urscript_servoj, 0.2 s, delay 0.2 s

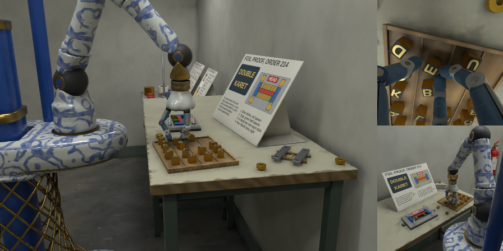R joints 34 20 13 121 -7 41 -6, 410 -145 37, -1 0 -100, 99 -17 -1, 20, tips 0 -37 147, 7 4 147, -8 4 147. Torso joints 507. Base. Camera 291 -1189 359, 13 96 -26, 99 -14 -2
servoj([0.5977, 0.3420, 0.2354, 2.1107, -0.1216, 0.7095, -0.1108])
rq_move(219)
set_thumb([0.000, -0.037, 0.147])
set_index([0.007, 0.004, 0.147])
set_middle([-0.008, 0.004, 0.147])
set_torso([0.507])
set_base([0.000, 0.000, 0.0000])

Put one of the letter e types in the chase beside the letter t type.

servoj([0.5963, 0.3450, 0.2339, 2.1149, -0.1228, 0.7011, -0.1096])
rq_move(229)
set_thumb([0.000, -0.028, 0.147])
set_middle([-0.006, 0.004, 0.147])
